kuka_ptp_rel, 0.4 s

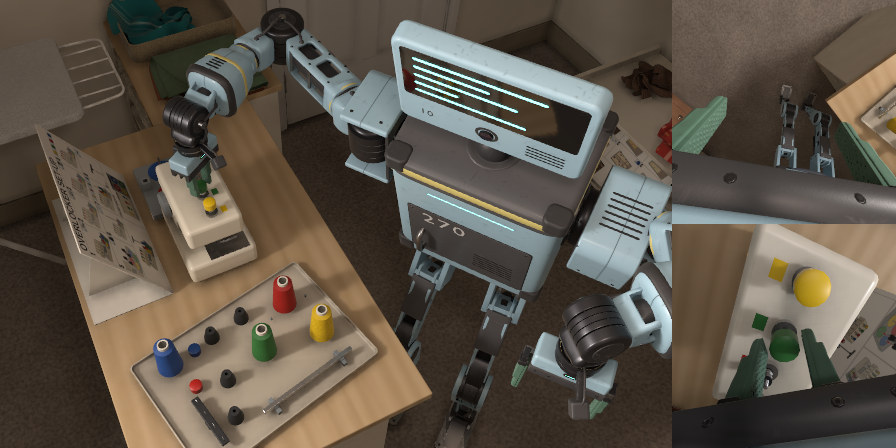R joints 98 120 -82 118 -86 87 87, 209 -592 238, 0 0 -100, 100 2 0, 36. L joints -6 136 42 115 -49 79 -128, 388 254 406, 1 -1 -100, 7 -100 1, 110. Torso joints 469. Base. Camera 961 176 1430, -54 -30 -79, -50 87 1

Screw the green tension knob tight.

R: PTP_REL {A1 1.39, A2 -0.04, A3 -0.79, A4 -0.14, A5 -0.17, A6 0.65, A7 -47.80}
